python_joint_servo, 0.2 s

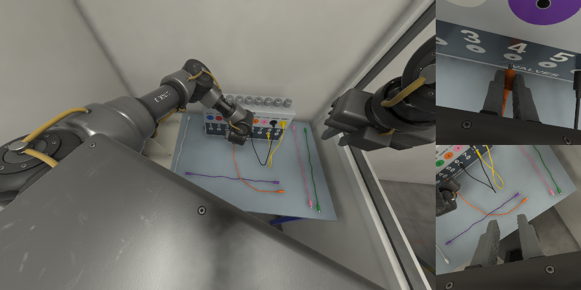R joints 141 16 -99 137 -67 20 33, 388 -109 1352, 34 0 -94, 0 -100 0, 25. L joints 79 9 -127 86 -59 -45 13, 587 175 932, 56 23 -80, 37 -93 0, 12. Torso joints 929. Base. Head 28 58. Camera 111 32 1610, 46 25 -85, 47 -88 0
right.servo_j([2.462, 0.281, -1.733, 2.398, -1.174, 0.342, 0.575])
right.gripper.move(0.025)
left.servo_j([1.376, 0.154, -2.209, 1.499, -1.036, -0.781, 0.235])
left.gripper.move(0.012)
torso.move(0.929)
base.move(0.000, 0.000, 0.000)
head.move(0.489, 1.018)

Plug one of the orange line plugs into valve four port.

left.servo_j([1.377, 0.156, -2.209, 1.497, -1.034, -0.779, 0.232])
left.gripper.move(0.000)
head.move(0.489, 1.015)
